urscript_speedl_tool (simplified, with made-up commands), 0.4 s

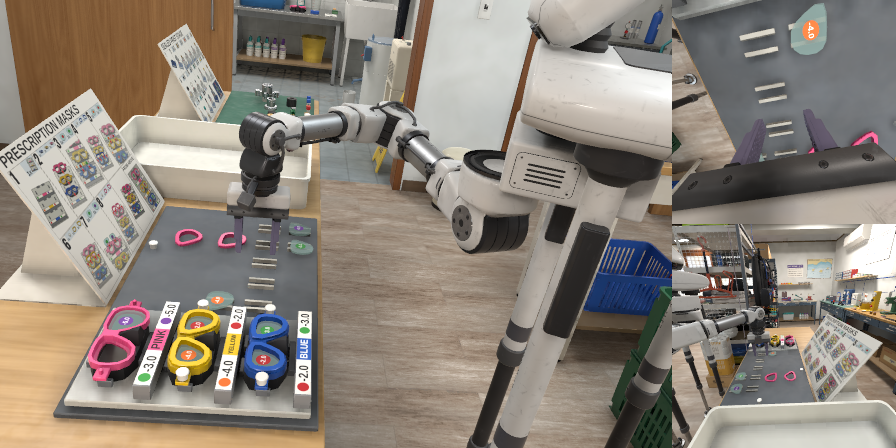R -93 540 913, -1 100 0, -100 -1 -8, 54. Base. Camera 619, 5 46 89, 99 -11 0

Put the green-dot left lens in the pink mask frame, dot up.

speedl(in_tool([-0.188, -0.177, 0.045, 0.01, 0.01, -0.11]), a=5)
rq_move(131)
set_base([0.000, 0.000, 0.000])
